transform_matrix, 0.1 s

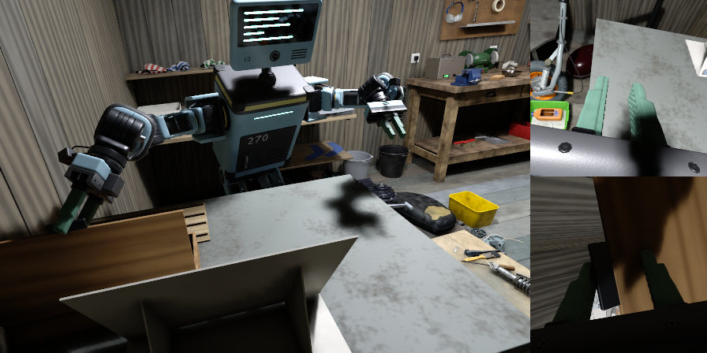R 699 -673 273, 54 -58 -61, -67 14 -73, 45. L 633 163 264, 83 -30 -47, -33 -94 1, 22. Base. Camera 1261 -553 558, -83 38 -42, 44 89 -7
right matrix: -0.509 -0.672 0.538 0.699 -0.801 0.141 -0.582 -0.673 0.315 -0.727 -0.610 0.273; gripper: 0.045
left matrix: 0.451 -0.329 0.830 0.633 -0.145 -0.944 -0.295 0.163 0.880 0.013 -0.474 0.264; gripper: 0.022
base: 0.000 0.000 0.000

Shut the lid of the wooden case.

right matrix: -0.500 -0.678 0.539 0.689 -0.808 0.141 -0.572 -0.672 0.312 -0.721 -0.618 0.274; gripper: 0.043
left matrix: 0.452 -0.328 0.830 0.633 -0.146 -0.944 -0.295 0.163 0.880 0.012 -0.474 0.264
